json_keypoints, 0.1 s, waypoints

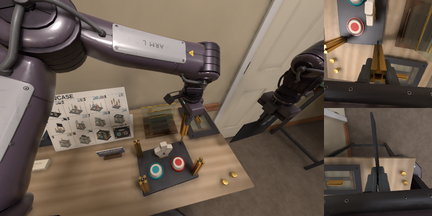R 478 -410 227, 0 0 -100, -94 -34 0, 2. L 460 -84 241, 0 0 -100, 94 34 0, 24. Base. Head 3 46. Camera 137 1 641, 70 4 -72, 5 -100 0
{"right": {"points": [478.3, -410.4, 347.3, 488.4, -406.5, 227.3, 467.3, -414.1, 227.4]}, "left": {"points": [460.6, -83.4, 361.4, 481.1, -76.2, 241.3, 439.9, -90.9, 241.4]}, "base": [0.0, 0.0, 0.000], "head": [0.051, 0.797]}

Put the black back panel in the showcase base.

{"right": {"points": [478.6, -411.0, 347.6, 487.6, -407.1, 227.6, 468.7, -413.6, 227.6]}, "left": {"points": [459.9, -83.3, 299.7, 476.4, -77.9, 179.7, 443.7, -89.5, 179.7]}, "base": [-0.3, 0.4, -0.001], "head": [0.054, 0.797]}
